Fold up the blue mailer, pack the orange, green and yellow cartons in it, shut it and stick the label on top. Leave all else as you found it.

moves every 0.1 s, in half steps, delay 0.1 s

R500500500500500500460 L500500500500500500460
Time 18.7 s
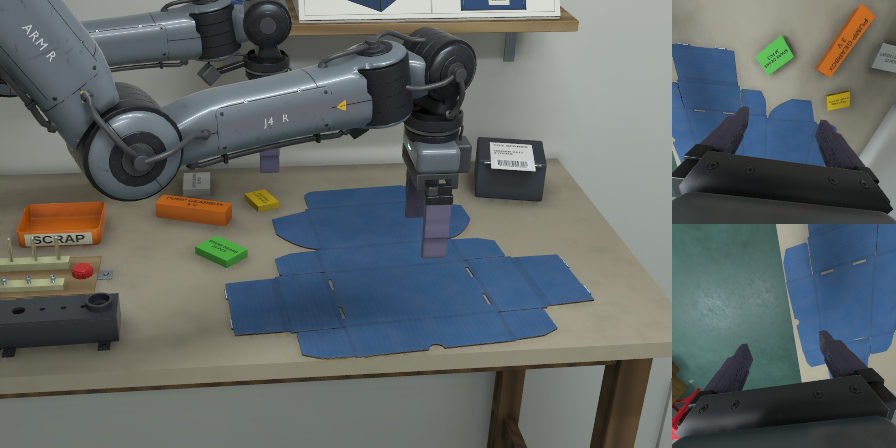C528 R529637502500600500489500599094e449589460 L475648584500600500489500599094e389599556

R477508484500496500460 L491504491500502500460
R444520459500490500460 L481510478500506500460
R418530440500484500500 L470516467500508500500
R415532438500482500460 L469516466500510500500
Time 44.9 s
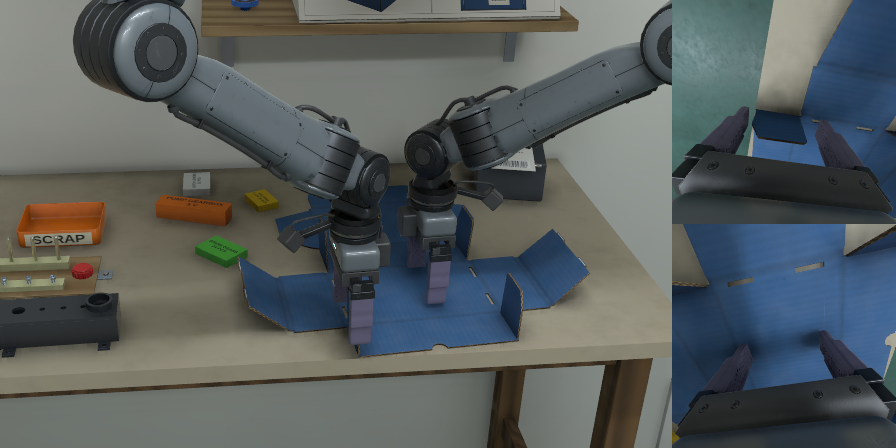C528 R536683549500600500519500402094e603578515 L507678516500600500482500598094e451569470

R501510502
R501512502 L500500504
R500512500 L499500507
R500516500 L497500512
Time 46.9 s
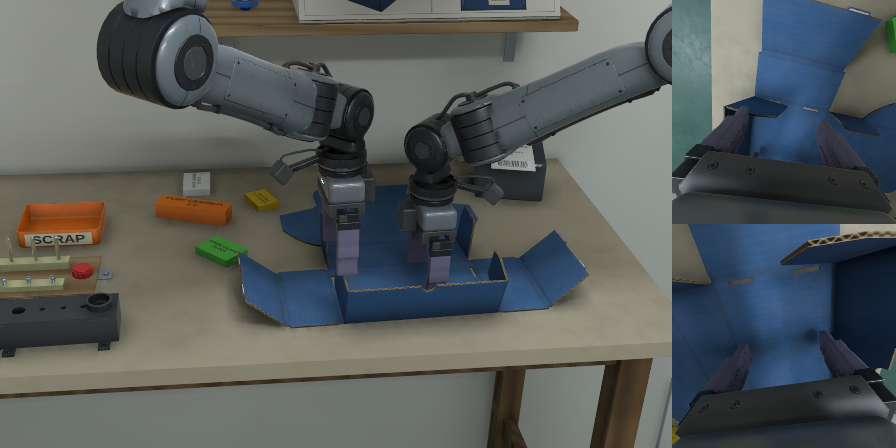C528 R536678549500600500519500402094e604578514 L503667541501600498482502598094e456572474

R506412469 L497526508
R505446472 L498522496
R503480488
hold
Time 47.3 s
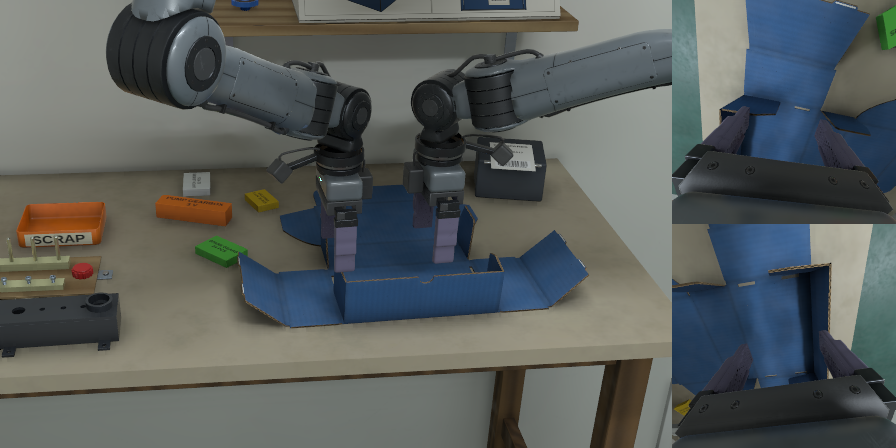C528 R537663544500600500519500402094e614576512 L503668544501600499482502598093e458573477

R501500497
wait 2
R502500495
hold
R502502495
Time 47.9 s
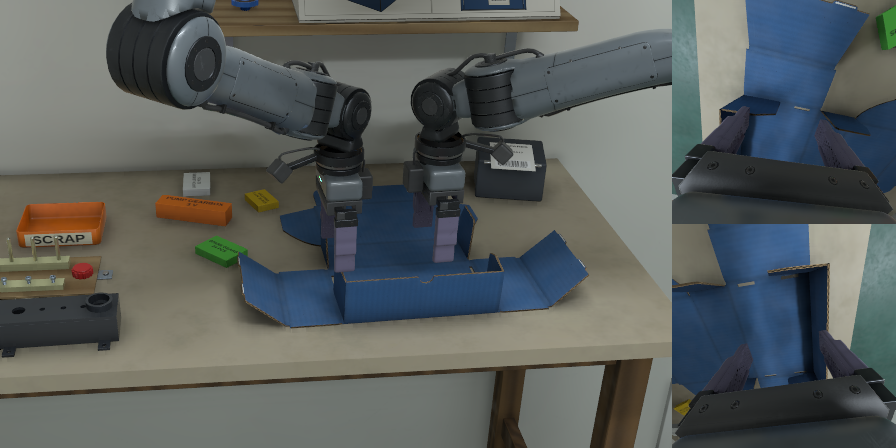C528 R537663544500600500519500402094e615576512 L502668544501600499482502598093e458573477

hold
hold
hold
R504504470496504500500
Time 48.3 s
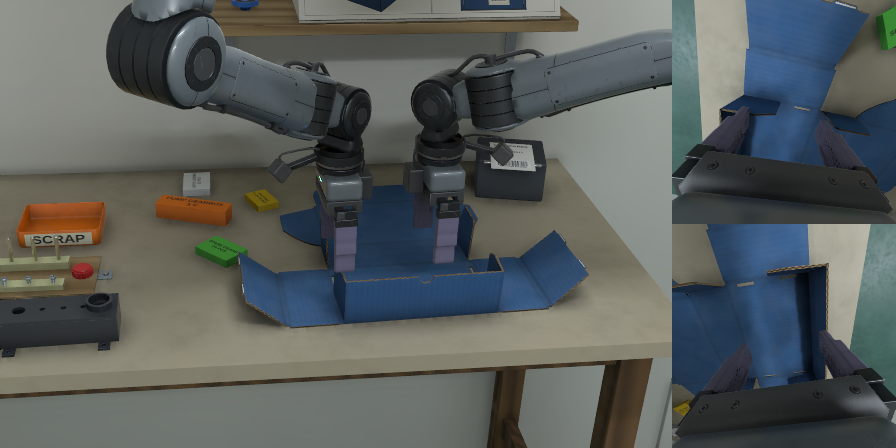C528 R537663544500600500519500402094e615576512 L502668544501600499482502598092e458573477

R507514447493508499500
R505542458
R502570490
R500582511
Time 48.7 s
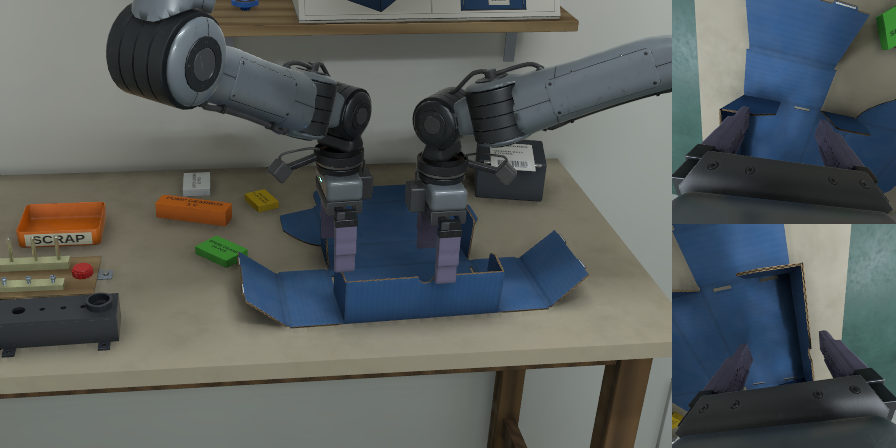C528 R537670537500600497515497401094e614575509 L502668544501600499482502598093e458573477

R500578515
R499556513
R500534509500500500500 L499516487503500501494
R501522506 L498494495
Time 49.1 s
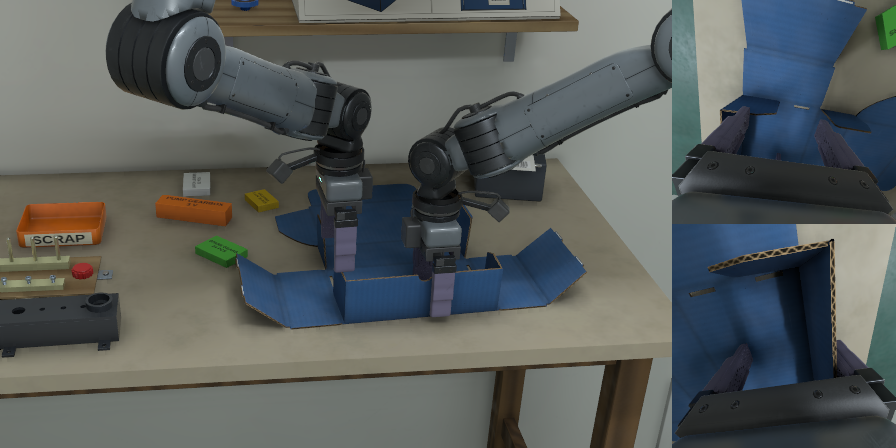C528 R537684540500600497516497401094e605577511 L502668544501600499482501598092e458573477

R501518502 L496470511
R501520502 L489468553e516508510
R501522502e481502497 L483486589
L483496604
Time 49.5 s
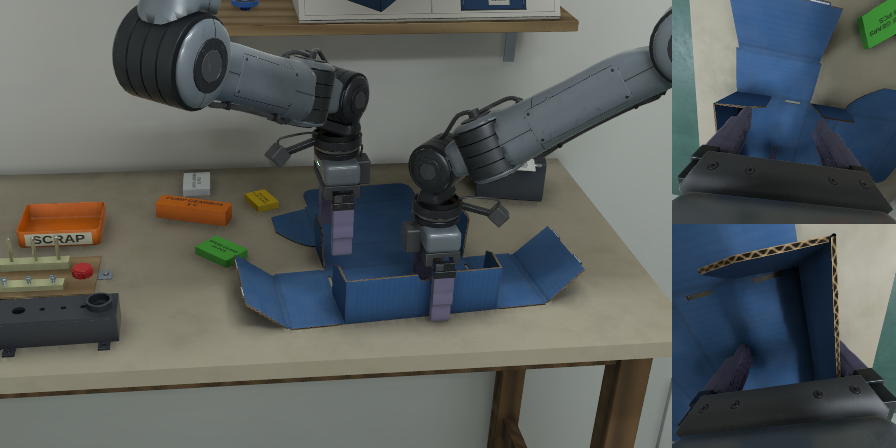C528 R537685540500600499515499401093e604577512 L501664551500600500481501598086e459573477

L480502601
L485524573
L490550542
L494568516
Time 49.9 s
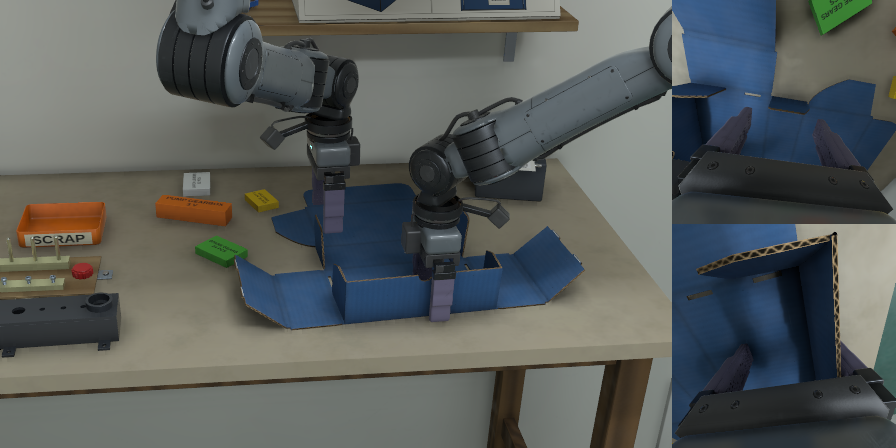C528 R537685540500600501515501401093e604577511 L499667569500600500481500598086e466577491

L496568502
L501542487
L503510477
L501492478
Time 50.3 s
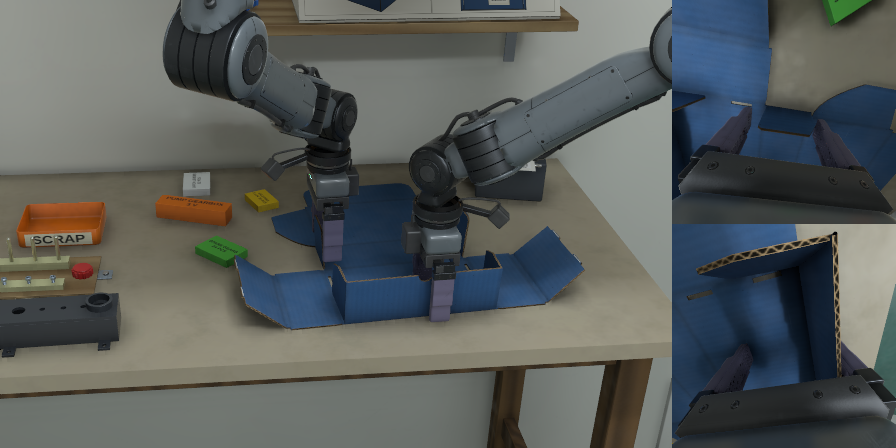C528 R537685540500600501515501401093e604577511 L499679568500600500482500598086e467578498

L499484483
L501480478
L502476471
L503474463
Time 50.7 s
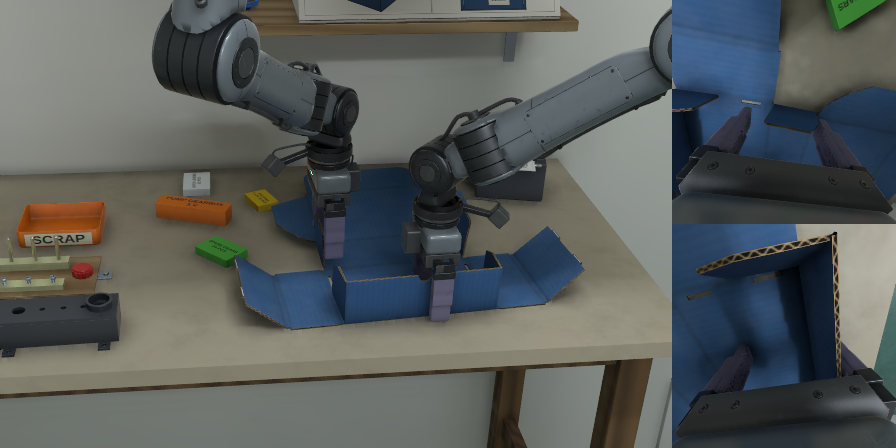C528 R537685540500600501515501401093e604577511 L499674566500600501481499598088e465577493

L504476456
L506480449
L507486447
L507492447
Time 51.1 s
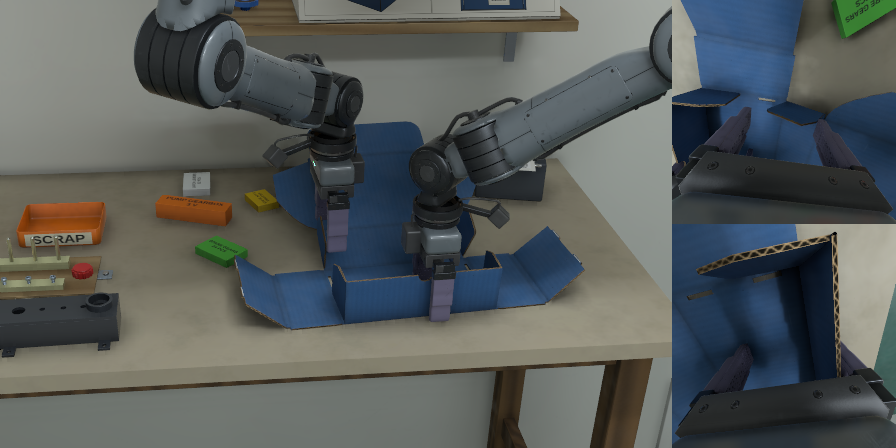C528 R537685540500600501515501401093e604577511 L500668559500600502482498598088e462576486

L509496448
L510502445
L511508447
L510514454
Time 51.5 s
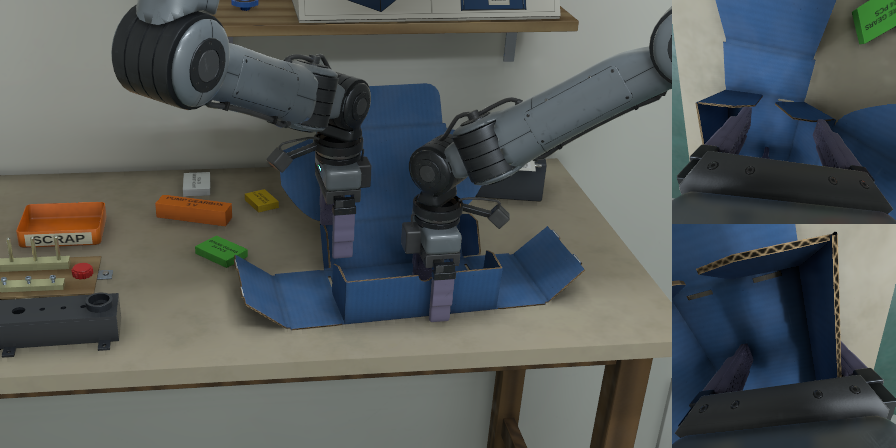C528 R537685540500600501515501401093e604577511 L502666550500600503481497598087e458574480

L506518464e510498484
L504522474
R501512502 L503524483
R502474499493500499500 L506526489
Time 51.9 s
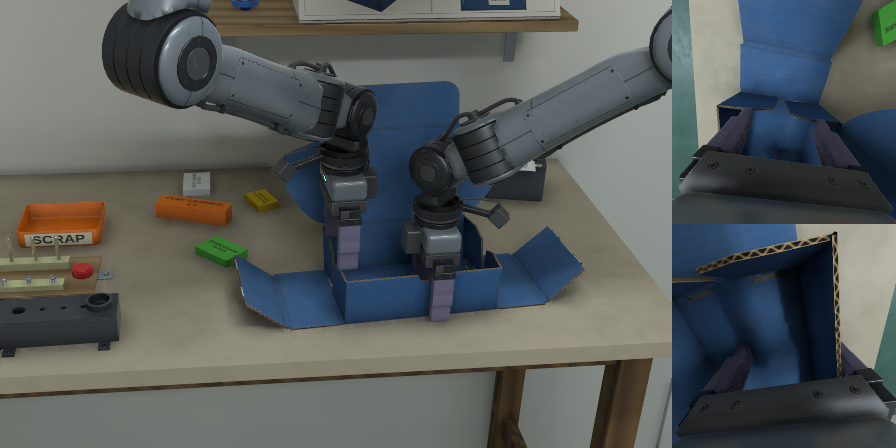C528 R537685540500600501515501401093e604577511 L504667545499600502481498598085e456573477

R502428499 L511526491
R503396497496500500500 L513528490
R504398494500500500500
R503436492e540494519
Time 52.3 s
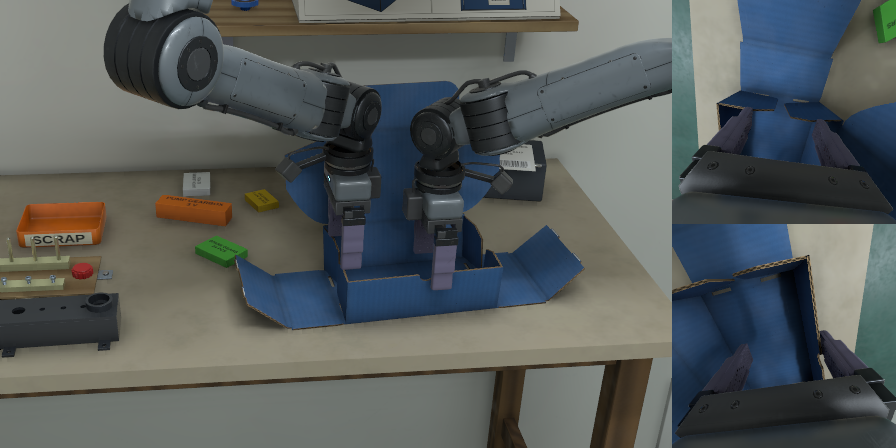C528 R537669541500600500515500401094e611576510 L505667545499600502481498598085e457573478

Re526500532
Re517500538
Re514500540
Re511500539
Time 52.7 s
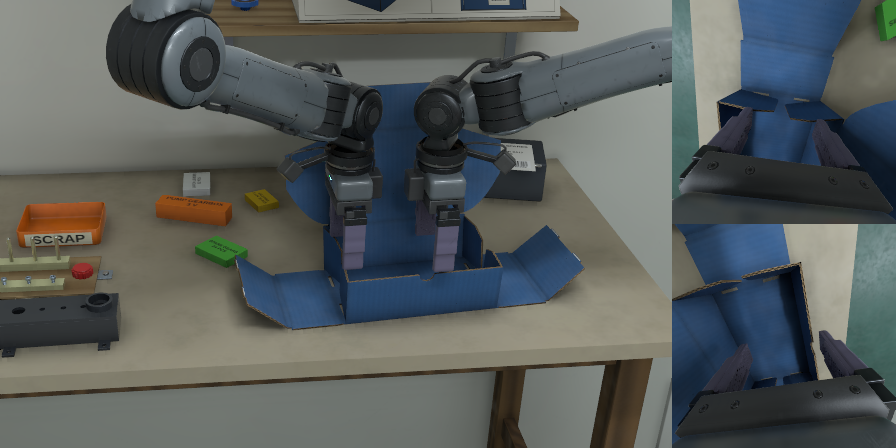C528 R537664540500600500515500401094e618576516 L506667545499600501482498598085e457573479

Re507500541
Re504500542
Re500500544
R503500497498500501460e498498545
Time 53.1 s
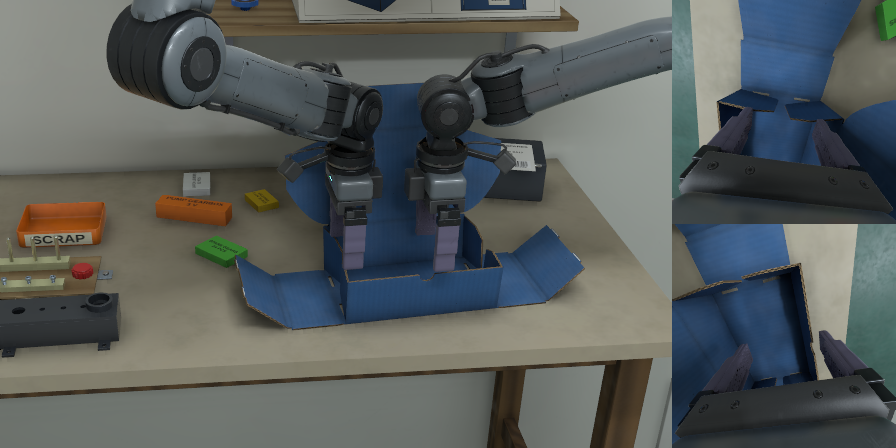C528 R537664540500600500515500401094e620575526 L506667545499600501482498598085e457573479

R526490504498514501460e519492522
R559474513500538500460
R585472519500556500500
R597486524500564500460
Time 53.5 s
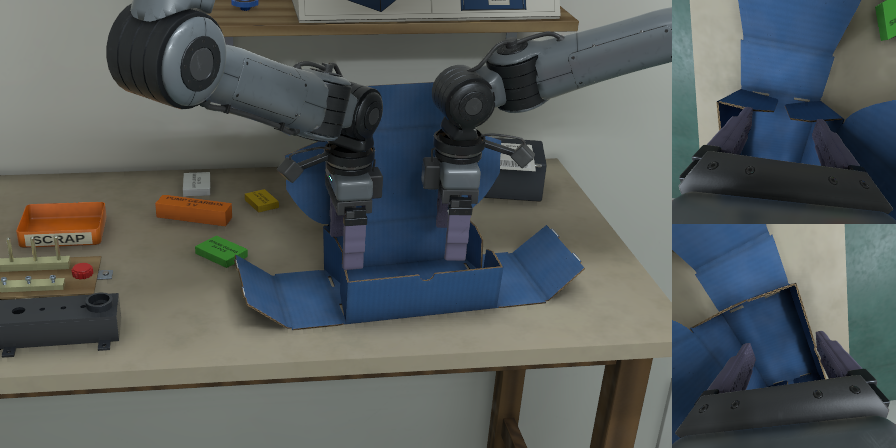C528 R545660542500600500497500400079e625573530 L506667545499600501482498598085e458573478

R603496528500566500460
R604498530500568500460
R600502532498568501460
R597508535496568506460
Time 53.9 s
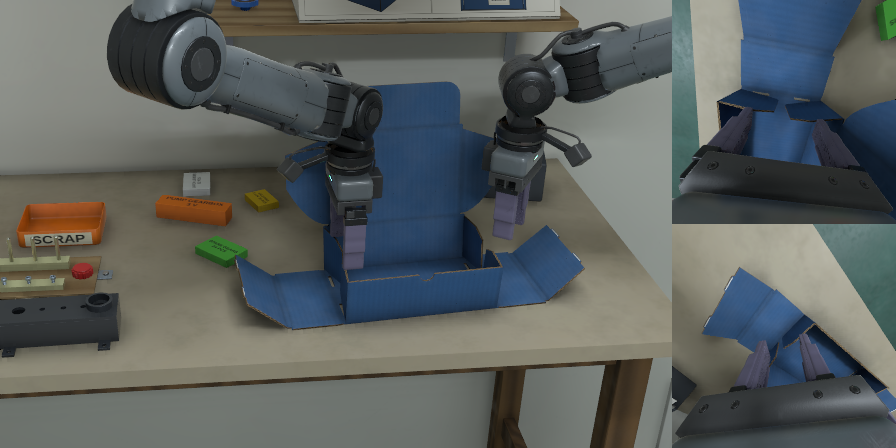C528 R567659549499600500448499415036e640566516 L506667545499600501482499598085e458573478

R596514538492566512471
R595520540490564516500e488494448
R593524541488564517500
R591526542489566518500
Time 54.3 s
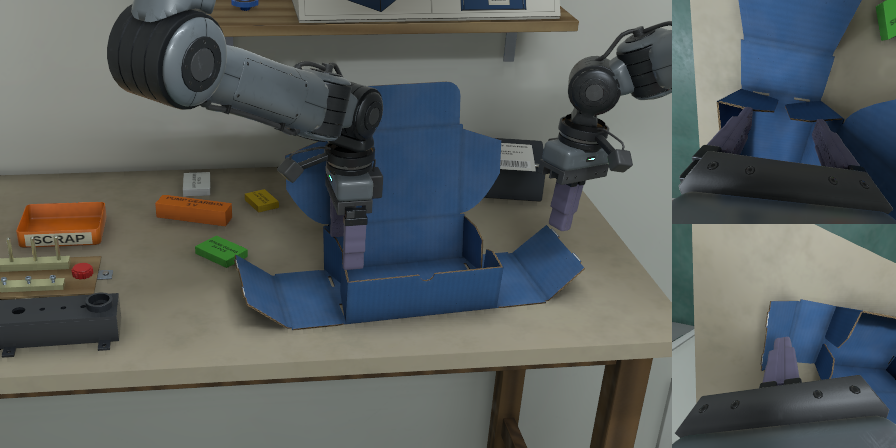C528 R587663557488599496414488450000e640563501 L506667545499600501482499598085e458573479

R568540533488554527500
R532562518487534539500
R500570509489518544500
R482566499491508544500e489522582
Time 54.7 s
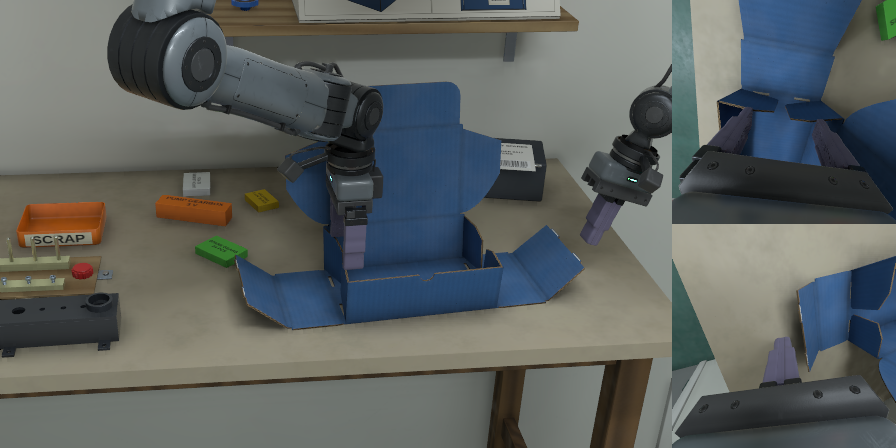C528 R599673563463593494409462484000e636566504 L506667545499600501482499598085e458573478

R478556495492502536500e496514592
R492534497496500521500e498506563
hold
hold
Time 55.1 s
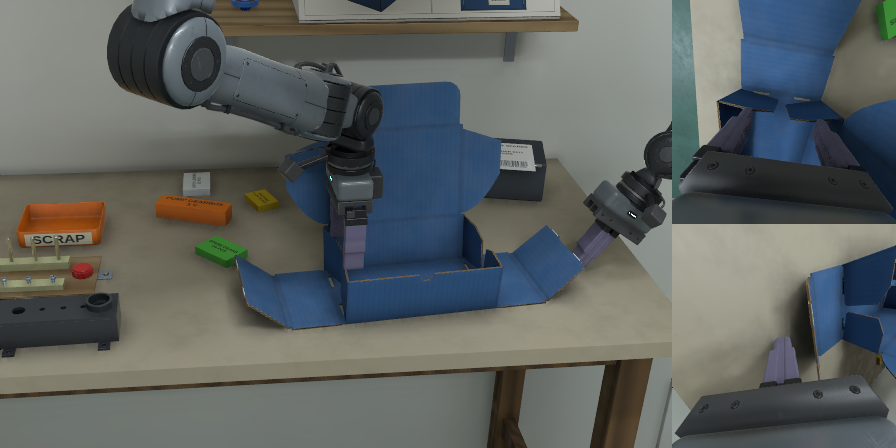C528 R595683563443582491419442488000e634570521 L506667545499600501482499598085e458573478

hold
hold
hold
R455502507500494491500
R414504515502488486500
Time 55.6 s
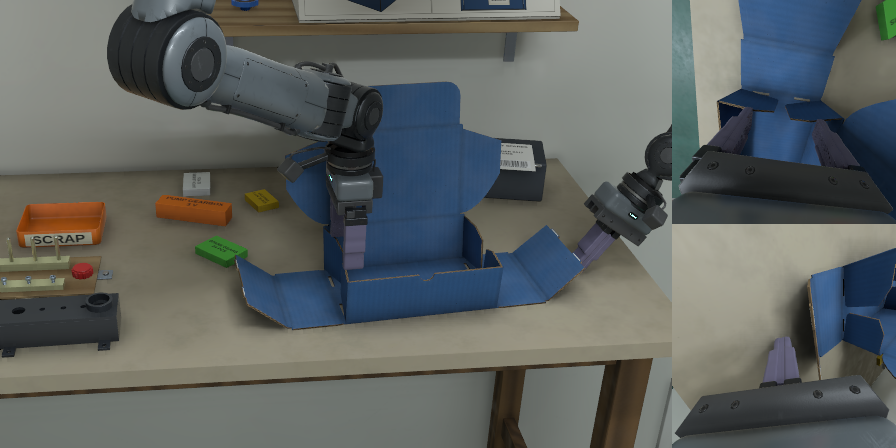C528 R595683563444582491419443487000e634570521 L506667545499600501482499598084e458573478

R417498511503492488500
R458490499
R479476492
R481462493501500502540
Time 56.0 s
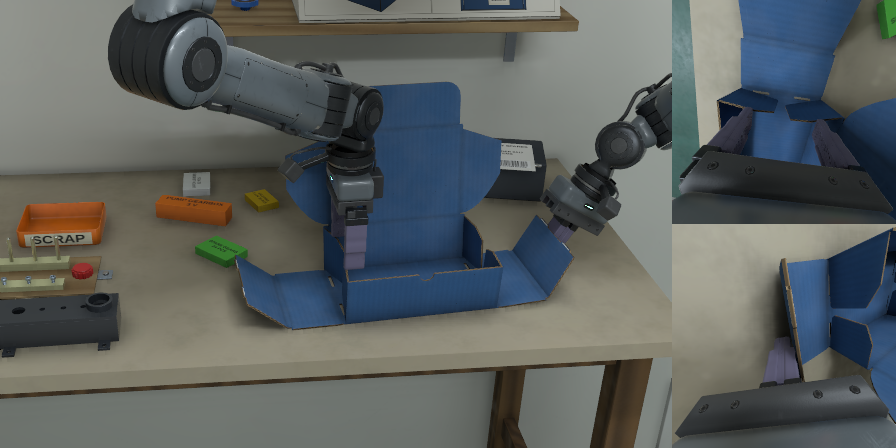C528 R580682565451586490416449482000e629572519 L506667545500600501482499598085e458573478

R479458492507504501540
R472456491514508502540
R465456490520510500540
R462460489521510497540
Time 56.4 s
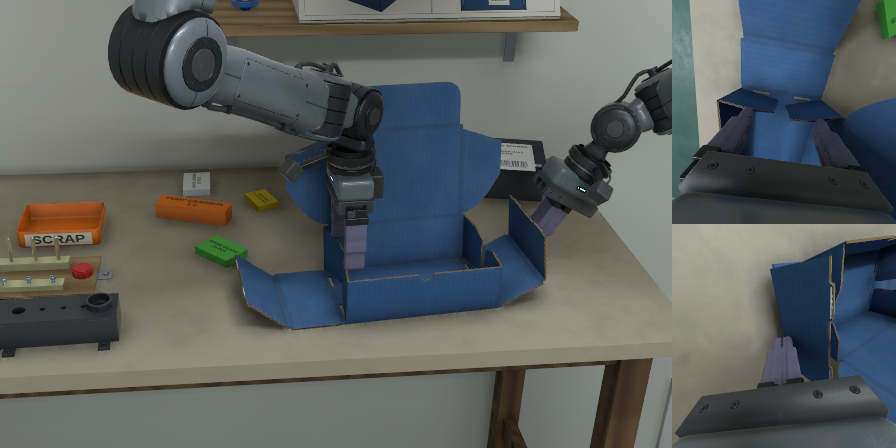C528 R575672564450587498415451482009e631570509 L506667545500600501482499598084e458573478

R457468487520510495529
R457476487520510491500
R455484487523508487500
R455490487524508485500
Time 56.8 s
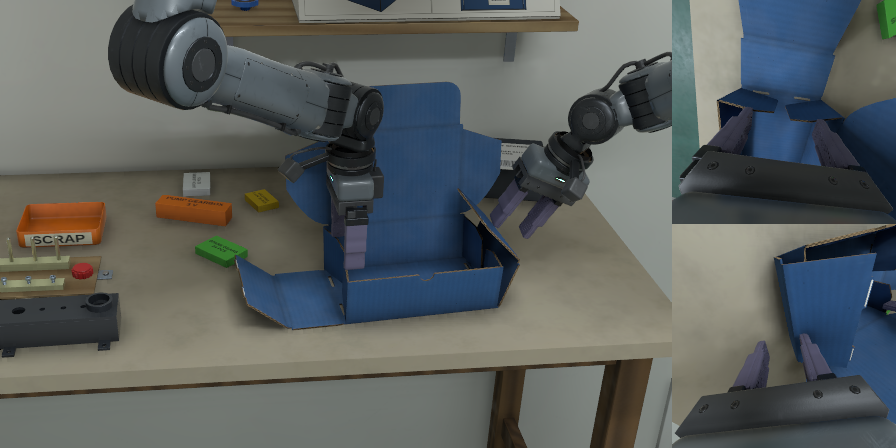C528 R566665562456588516411459481045e629566494 L506667545500600501482499598085e458573478

R456496489525508482500
R460500489524506480500
R467502491525506478500
R476506491525504478500
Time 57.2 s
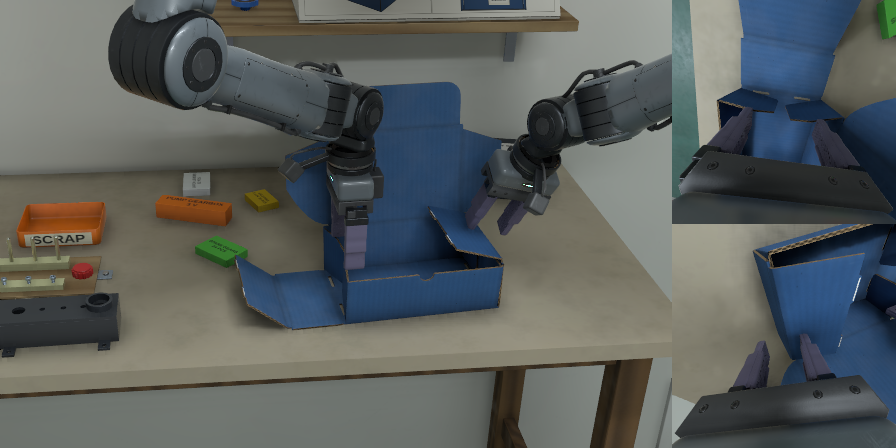C528 R558664560469589534405474480044e622564484 L506667545500600501482499598085e458573478

R483514492524502476500
R489524494524502476500
R493534494520502480500
R498544495512500483500
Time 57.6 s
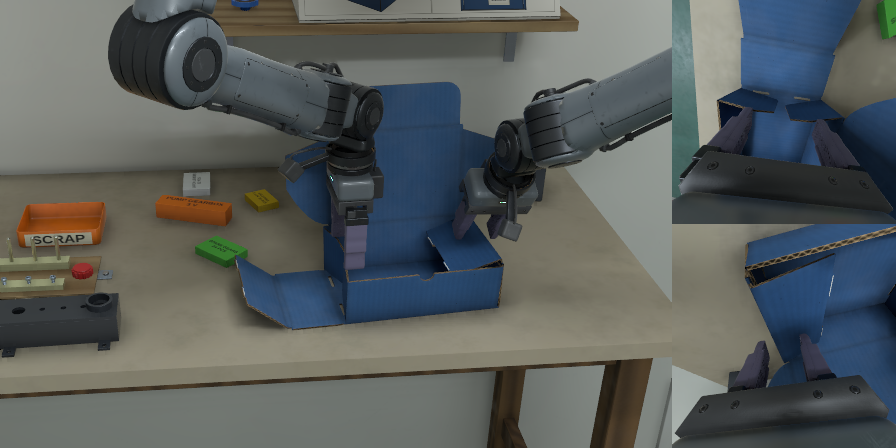C528 R554667559484585550402494479045e612565481 L506667545500600501482499598085e458573478

R500550496
R501548497501500497465
R506538499
R508526499
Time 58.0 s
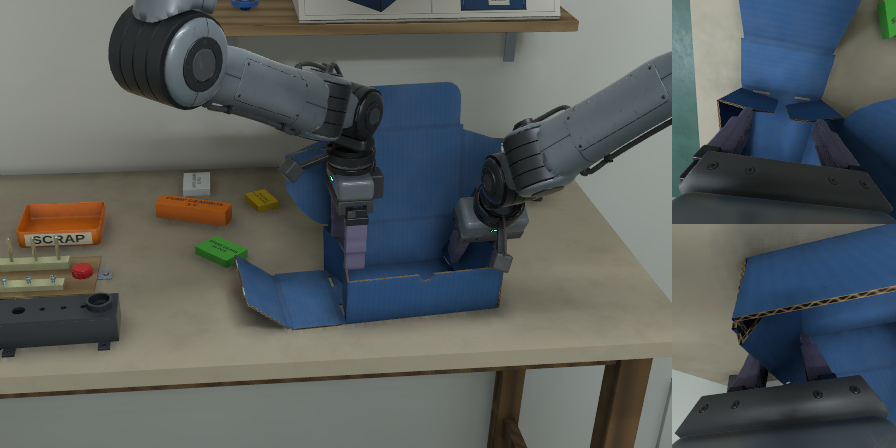C528 R553677559488584554402499479045e606568485 L506667545500600501482499598084e458573478

R518516501
R520512500
R513512499
R511514500
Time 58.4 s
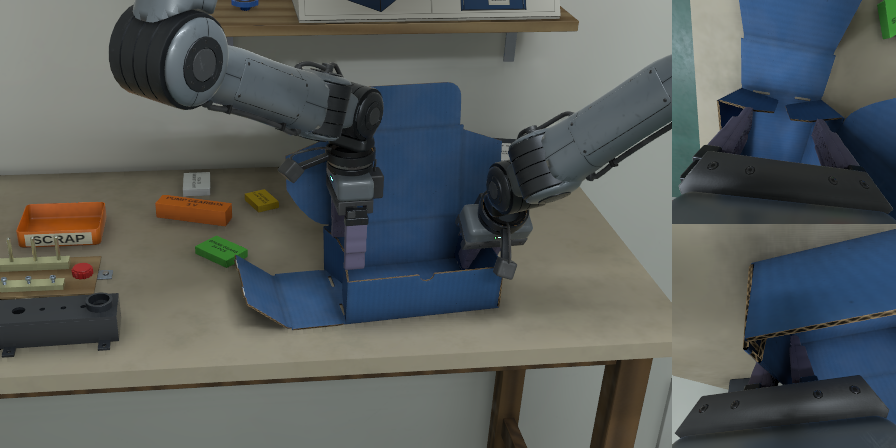C528 R555679560487584553402498479019e606569486 L506667545500600501482499598084e458573478

R510520498
R509526496
R508532494
R508536494
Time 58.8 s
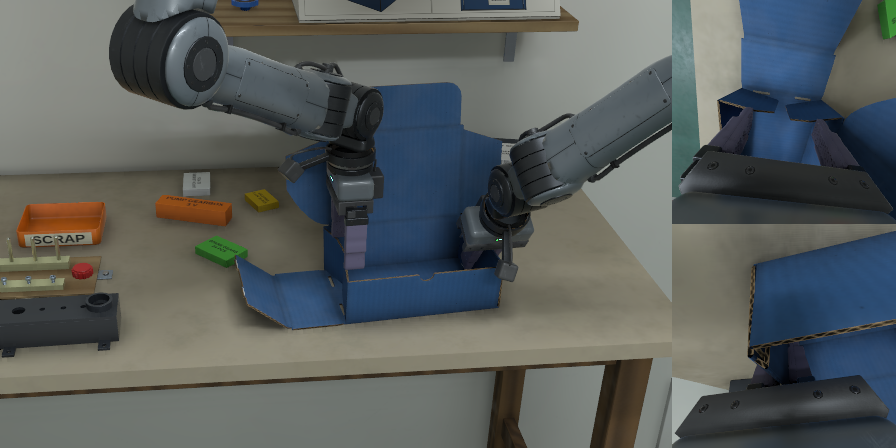C528 R555680560487583554402498479017e606569487 L506667545500600501482499598084e458573478

R507534492
R507536492
R507534492501500497490
R506530493504498498500
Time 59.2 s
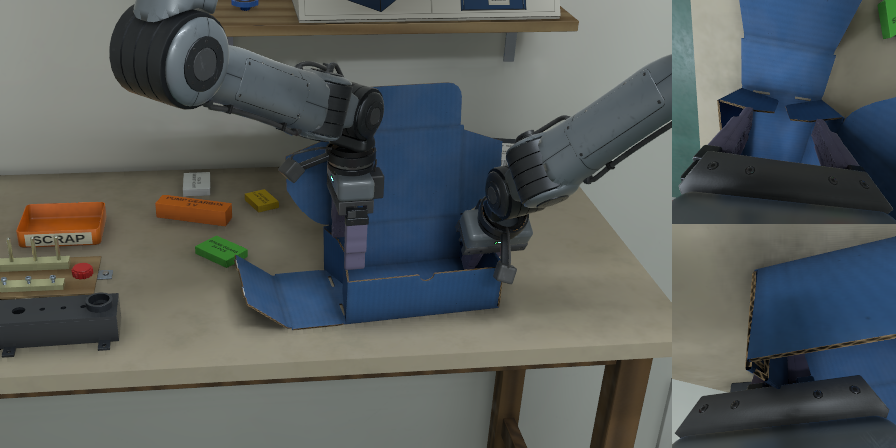C528 R556681560489585552402499480015e605569487 L506667545500600501482499598083e458573478

hold
hold
R504528494504498500504
R504528494505498502504
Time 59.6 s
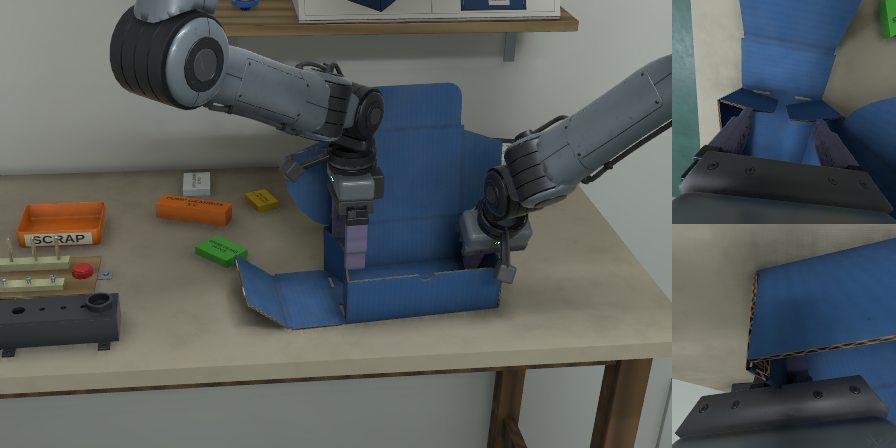C528 R556682559490585551402500480013e604570488 L506667545500600501482499598083e458573478

hold
hold
hold
hold
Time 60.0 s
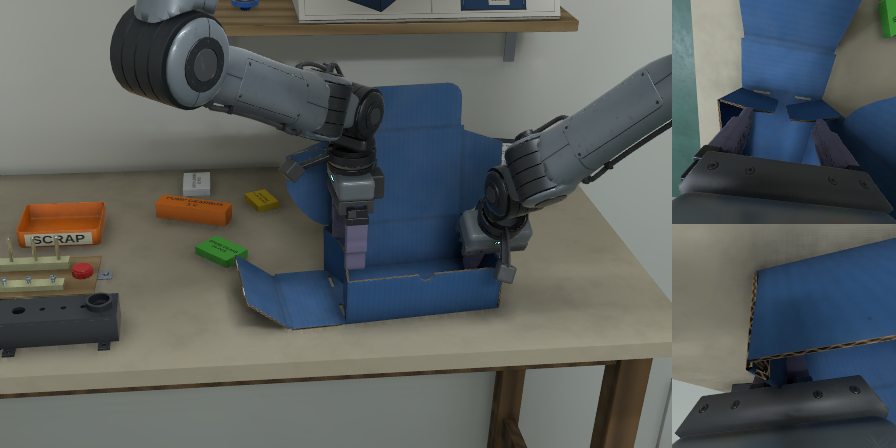C528 R556682559489585551402500480013e604570488 L506667545500600501482499598083e458573478

hold
hold
Le487502515
Le468500532
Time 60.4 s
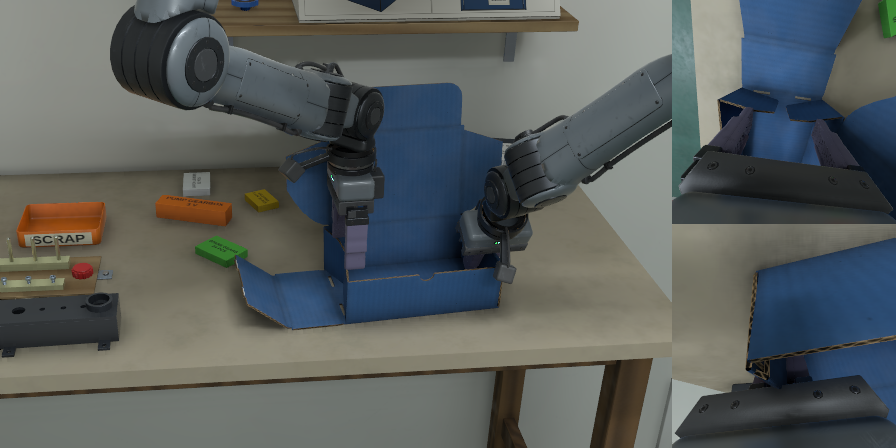C528 R556682559490585551402500480013e604570488 L506667545500600501482499598083e458573478

Le464500541
Le463498545
Le463498550
Le463496554
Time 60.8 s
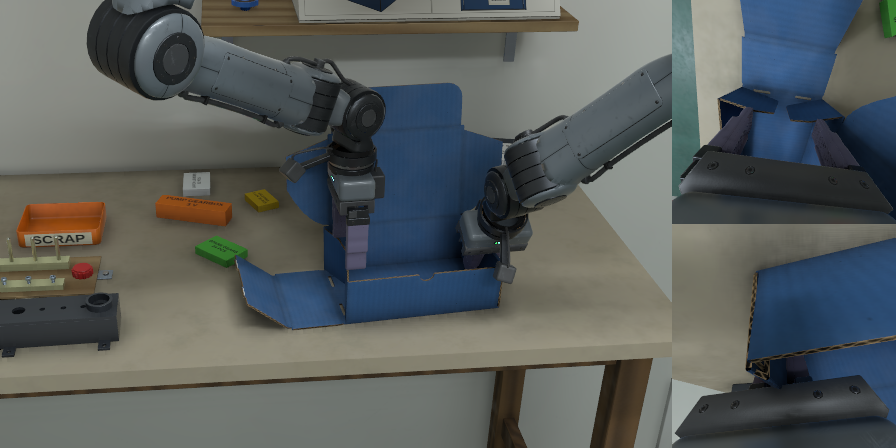C528 R556682559490585551402500480013e604570488 L507667545500600501481499598084e451573486

Le465494558
Le468492561
R502522495 L483508481498494501460e467490535
R501512497 L473474468498484501460e465484485
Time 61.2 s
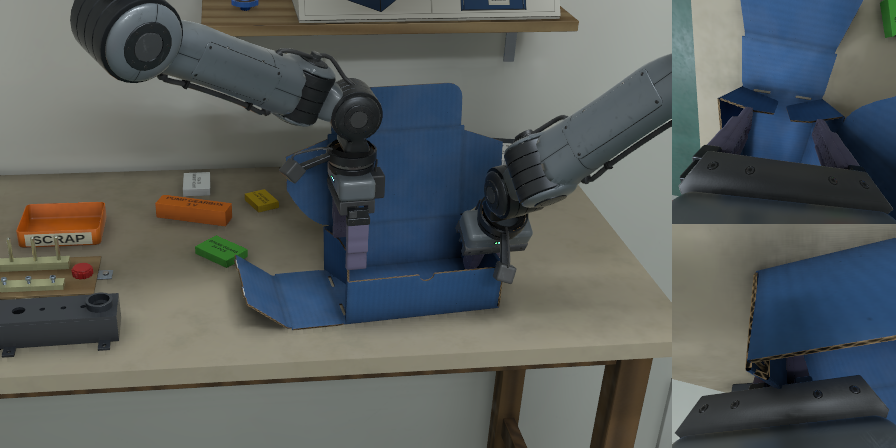C528 R556682559490585551402500480013e604570488 L507667545500600501480499598084e444572497

R501506497 L465456466500466500460
L459464477500442500460
L451484485499428498460
L446492487499424498460
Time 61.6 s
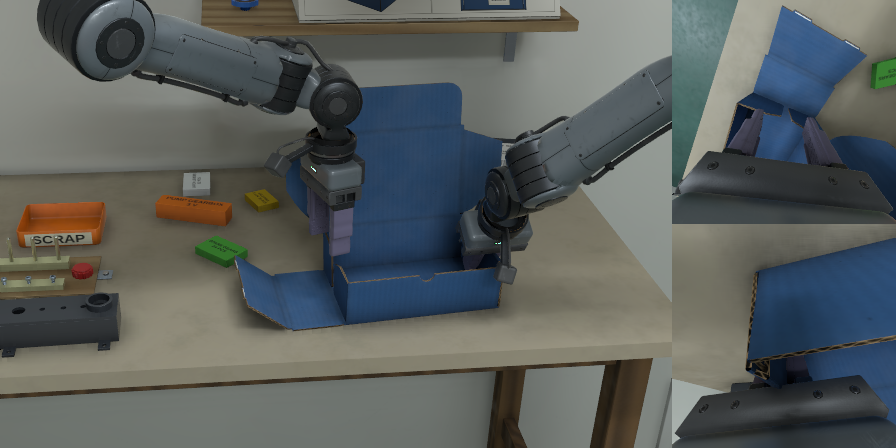C528 R556682559489585552402500480013e605570487 L498660539500600500450500586049e438569488

L440498488498422496460
L432504491498424495460
L421512496498426490466
L410520501497430484500
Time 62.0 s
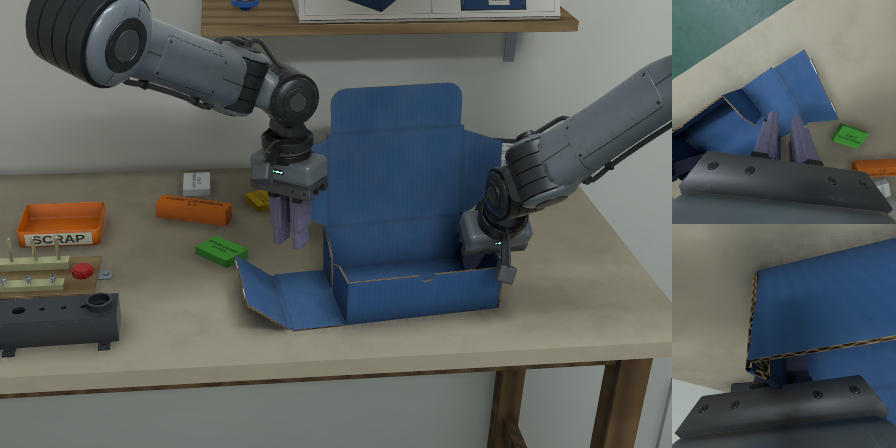C528 R556682559489585552402500480013e605570488 L484660537504600499410504544013e440565472

L401526505497434479500e522498477
L400530506497436479500e511502495
L417540507497444473500
L455560507500458461500
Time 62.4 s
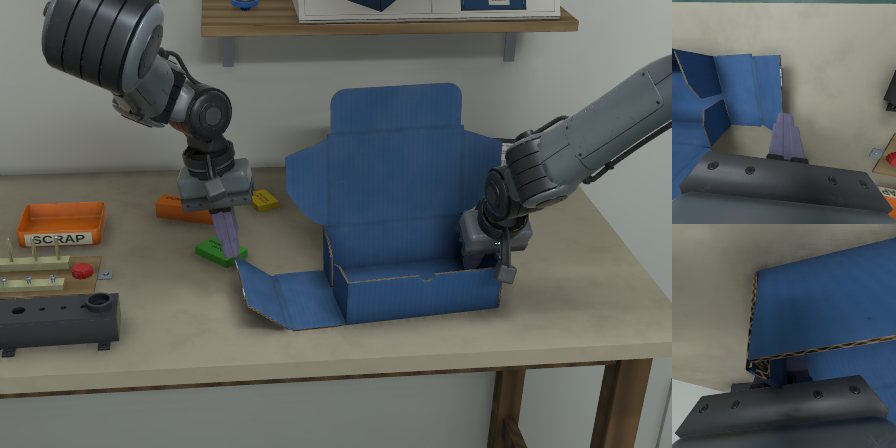C528 R556682559489585551402500480013e605570488 L463666538519598503402520496000e445564466

L489568509505476454500
L519566507508490455500e484522577
L528558505508498459500e473516591
L515536504505500476500e480508566
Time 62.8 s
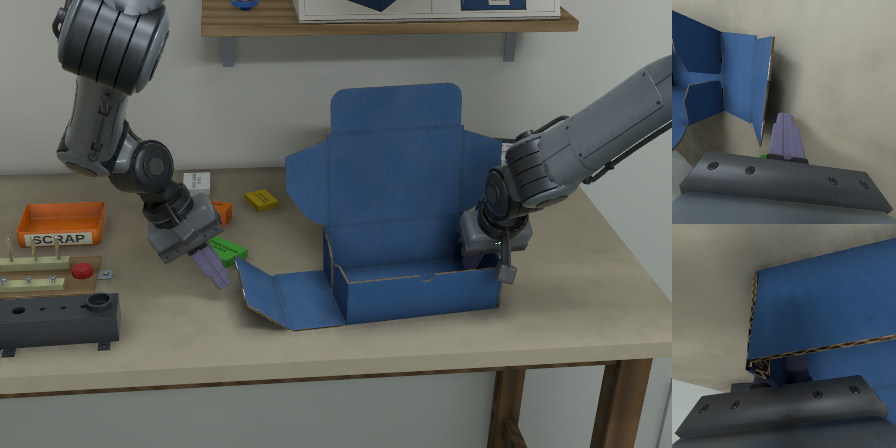C528 R556682559489585551402500480013e605570488 L462680540550586511416551482000e444569478

hold
L499504494
L500504496500500500500
hold
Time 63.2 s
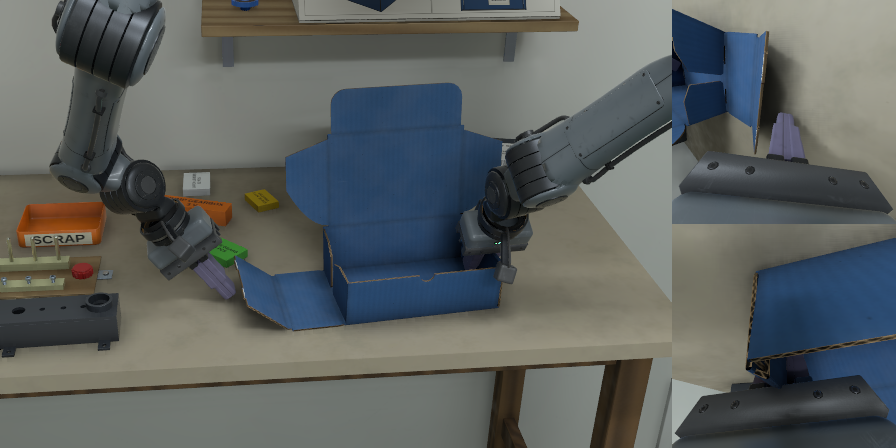C528 R556682559489585551402500480013e605570488 L464683540556582512420557483000e442570487

hold
L539502504499500507500
L576504507496498515500
L575500506497498512500
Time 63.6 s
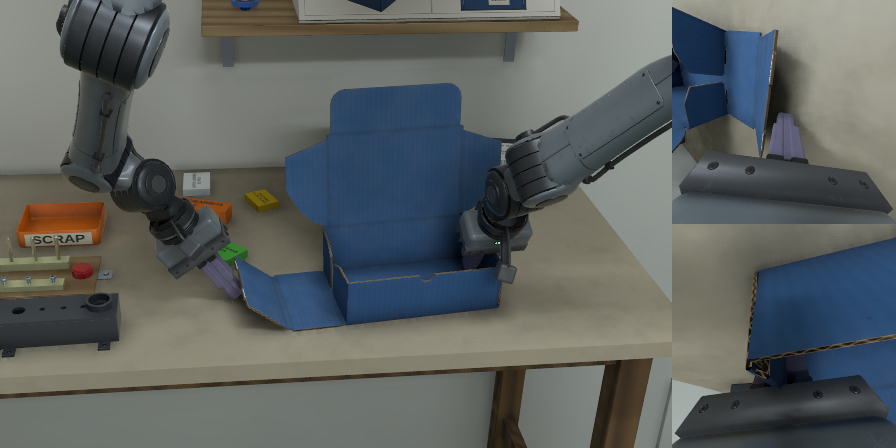C528 R556682559489585551402500479013e605570488 L469683541553584512418554482000e444570485

L541490508499498507500
L520476506501500502500
L519464503501500497540
L521458504507496501540
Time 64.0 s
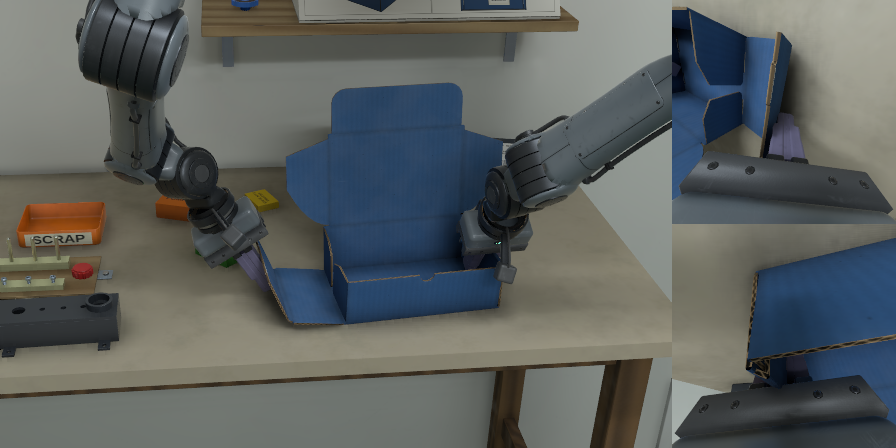C528 R556682559489585551402500480013e604570488 L478680542549586511416550481000e449571479

L531456506513492505540
L537456505517490508540
L543460507518490511537
L545468508517490514500
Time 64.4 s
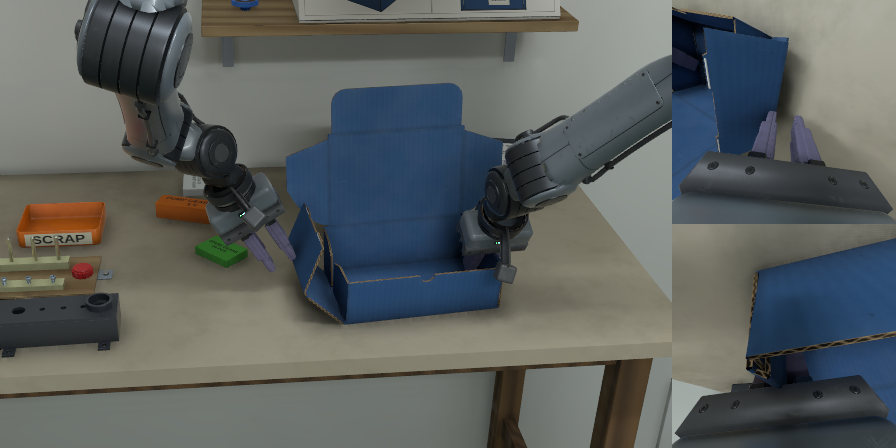C528 R556682559489585551402500480013e605570488 L483670544544587523414548481030e452568467

L544476509516490517500
L544484511516490521500
L546490510515492524500
L546496510514492527500
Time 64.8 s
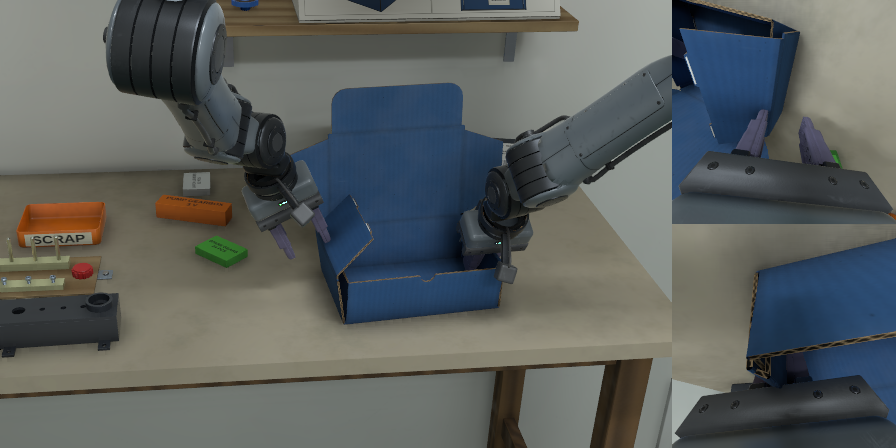C528 R556682559489585551402500480013e605570488 L493665546529589536410538480045e462564456

L541498508515492528500
L536502506515494528500
L528508503514496531500
L518516501512498532500
